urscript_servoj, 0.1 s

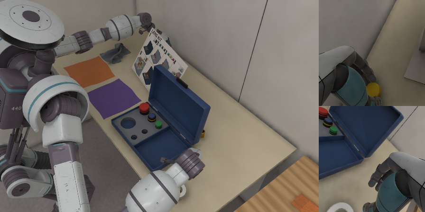R joints -18 53 61 121 90 -76 -27, 413 -595 137, -1 1 -100, 90 43 0, 40, tips 21 28 153, 30 88 154, 6 88 155. L joints 90 26 -41 47 75 -67 -47, 978 264 22, 2 -2 -100, -64 77 -2, 36, tips 22 -28 153, 30 -83 154, 6 -85 155. Torso joints 419. Base. Camera -156 -1047 1263, 46 53 -72, 77 -64 2
servoj([-0.3066, 0.9290, 1.0615, 2.1059, 1.5637, -1.3285, -0.4708]) # right
rq_move(169) # right
set_thumb([0.021, 0.028, 0.153]) # right
set_index([0.030, 0.088, 0.154]) # right
set_middle([0.006, 0.088, 0.155]) # right
servoj([1.5687, 0.4557, -0.7214, 0.8140, 1.3067, -1.1642, -0.8246]) # left
rq_move(178) # left
set_thumb([0.022, -0.028, 0.153]) # left
set_index([0.030, -0.083, 0.154]) # left
set_middle([0.006, -0.085, 0.155]) # left
set_torso([0.419])
set_base([0.000, 0.000, 0.0000])

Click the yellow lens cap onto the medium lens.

rq_move(170) # right
set_index([0.029, 0.088, 0.154]) # right
servoj([1.5710, 0.4586, -0.7197, 0.8218, 1.3061, -1.1696, -0.8181]) # left
rq_move(210) # left
set_thumb([0.022, -0.035, 0.152]) # left
set_index([0.030, -0.081, 0.154]) # left
set_middle([0.006, -0.080, 0.153]) # left
set_base([0.000, 0.000, 0.0003])
